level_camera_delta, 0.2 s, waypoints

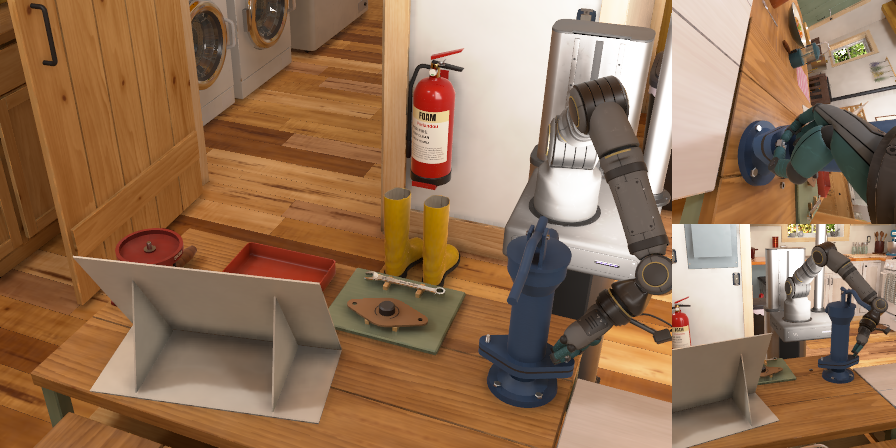R 367 959 1087, -25 92 30, -87 -8 -48, 4, tips 14 27 90, 15 48 91, 6 37 55. Base. Camera 1035, -1 53 85, 100 2 0

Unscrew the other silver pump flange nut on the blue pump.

R500500499501435496496t501507497i501495497m500500498 B500500500
